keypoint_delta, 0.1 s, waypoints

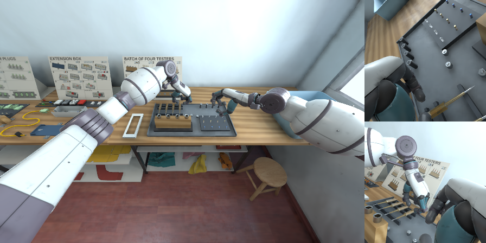R 170 402 496, -52 84 14, -39 -38 84, 10, tips 24 37 133, 26 80 135, 8 54 93. L -11 495 669, -18 97 16, -98 -17 -5, 11, tips 24 -36 133, 26 -81 136, 9 -54 93. Base. Head 0 45. Camera 545, 0 71 71, 100 0 0

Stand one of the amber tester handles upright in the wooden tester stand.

R499500500500499504504502497t500500500i500500500m500500499 L497515502506501500498499500t500500500i500500500m500500500 B500500500 E498500
